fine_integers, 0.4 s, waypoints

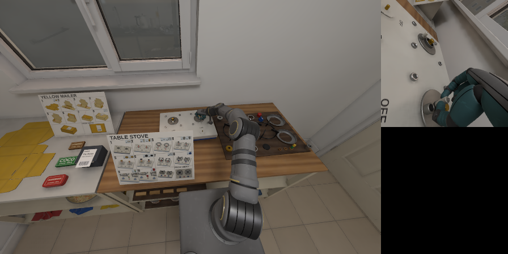R 679 20 91, 25 8 -96, 59 78 22, 1, tips 15 28 91, 16 46 92, 5 37 56. Base. Head -6 49. Camera 18 151 753, 66 -7 -75, -10 -100 0
67856,1967,9072,9459,27565,2318,90,1475,2818,9087,1577,4635,9200,501,3699,5603,0,0,0,-991,8510

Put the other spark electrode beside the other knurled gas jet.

67886,1998,8666,9454,27561,2322,0,1529,3099,8943,1666,4312,9095,500,3701,5617,-4,23,0,-1001,8500
